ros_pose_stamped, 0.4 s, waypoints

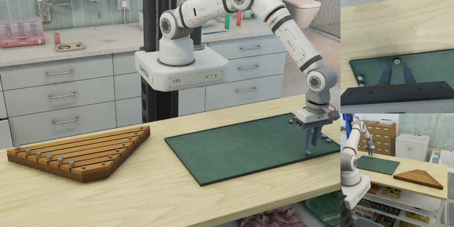R 700 213 54, 0 0 -100, -1 -100 0, 26. Base. Camera 1626 -635 746, -83 32 -45, 36 93 1
pose: {position: {x: 0.6998, y: 0.2128, z: 0.0541}, orientation: {x: 1.000, y: -0.003, z: -0.002, w: 0.002}}
gripper: {position: 0.0261}
base: {forward: 0.0000, left: 0.0000, turn_left: 0.000}

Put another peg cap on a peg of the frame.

pose: {position: {x: 0.7007, y: 0.2125, z: 0.0240}, orientation: {x: 1.000, y: -0.003, z: 0.000, w: 0.000}}
